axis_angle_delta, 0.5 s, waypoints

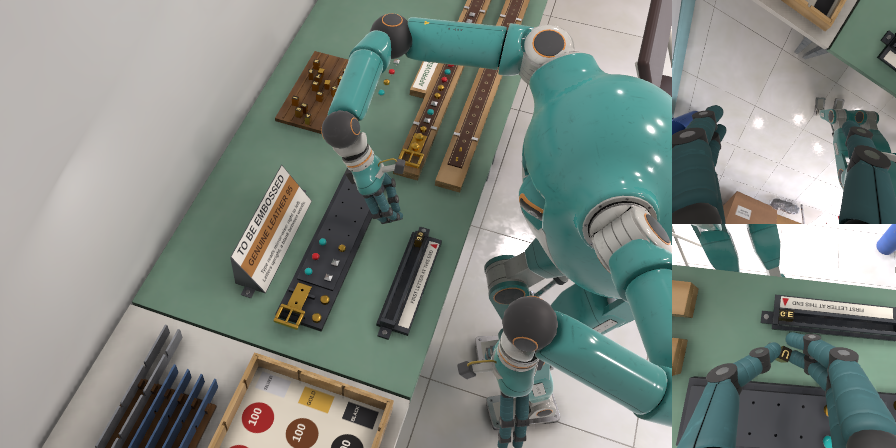R 425 -12 91, -46 22 -86, 31 95 7, 6, tips 0 -12 145, 12 10 146, -12 12 147. L 330 479 234, 0 0 -100, 0 -100 0, 126, tips 0 75 145, 12 -74 147, -12 -74 147. Base. Camera 634 978 1394, -5 -60 -80, -100 9 0

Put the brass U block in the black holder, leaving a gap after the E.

right position: -2.9 7.5 -2.0; rotation: 0.63 0.21 0.75 25.3; gripper: 0.0; thumb: 0.0 0.2 -0.1; index: 0.0 0.0 0.0; middle: 0.0 -0.4 -0.1
left position: 0.0 0.0 0.0
base: 0.0 0.0 0.0
